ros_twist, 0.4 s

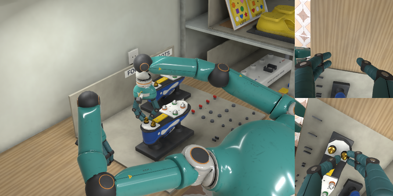R 483 181 181, 0 0 -100, 71 71 0, 14, tips 0 -16 146, 12 15 147, -12 15 147. L 349 458 177, 0 -1 -100, 91 41 0, 62, tips 0 40 145, 12 -39 146, -12 -39 147. Base. Camera -741 850 1076, 76 -42 -50, -51 -86 -5

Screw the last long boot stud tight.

right_twist: {linear: {x: -0.003, y: 0.000, z: 0.000}, angular: {x: 0.00, y: 0.00, z: -0.01}}
right_gripper: {position: 0.000}
right_thumb: {thumb_x: 0.000, thumb_y: 0.015, thumb_z: 0.000}
right_index: {index_x: 0.000, index_y: -0.019, index_z: -0.001}
right_middle: {middle_x: 0.000, middle_y: -0.021, middle_z: -0.001}
left_twist: {linear: {x: 0.000, y: 0.000, z: 0.000}, angular: {x: 0.00, y: 0.00, z: 0.00}}
left_gripper: {position: 0.063}
left_thumb: {thumb_x: 0.000, thumb_y: 0.000, thumb_z: 0.000}
left_index: {index_x: 0.000, index_y: 0.000, index_z: 0.000}
left_middle: {middle_x: 0.000, middle_y: 0.000, middle_z: 0.000}
cmd_vel: {linear: {x: 0.000, y: 0.000}, angular: {z: 0.000}}
